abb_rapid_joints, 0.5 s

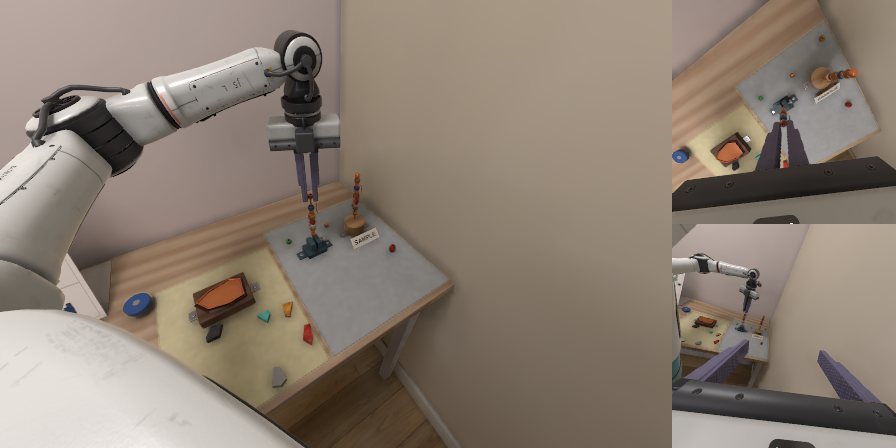R joints -5 71 82 120 -49 94 -17, 279 -334 488, 67 66 -34, 74 -62 26, 128. L joints 94 48 -80 85 -89 103 72, 515 298 195, 0 0 -100, 56 -83 0, 11. Torso joints 347. Base. Head 28 43. Camera 144 39 520, 65 34 -68, 46 -89 0
T_ROB_R: MoveAbsJ [-4.9,70.6,82.5,119.9,-49.2,94.4,-16.6], vmax, fine, tool0;
T_ROB_R: g_MoveTo 128.0;
T_ROB_L: MoveAbsJ [93.6,48.4,-80.0,85.4,-88.6,102.8,71.5], vmax, fine, tool0;
T_ROB_L: g_MoveTo 11.0;
Set_torso [346.7];
Set_base [0.0,0.0,0.0];
Set_head [27.6,42.6];

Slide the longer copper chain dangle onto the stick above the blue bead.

T_ROB_L: MoveAbsJ [92.3,48.7,-80.3,86.0,-89.3,101.4,71.6], vmax, fine, tool0;
T_ROB_L: g_MoveTo 8.2;
